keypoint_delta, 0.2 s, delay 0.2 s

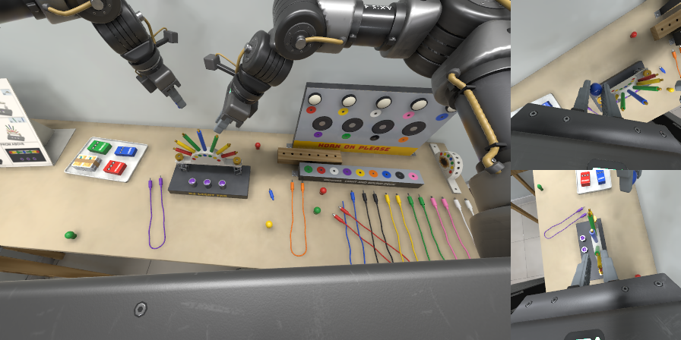R -93 381 382, -55 83 5, 7 -1 100, 20. L -220 384 480, 19 97 17, 67 1 -74, 21. Base. Camera 641, 0 84 54, 100 0 0

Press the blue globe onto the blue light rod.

R556426490528515484523512512 L549468428489499509520499481 B500500500
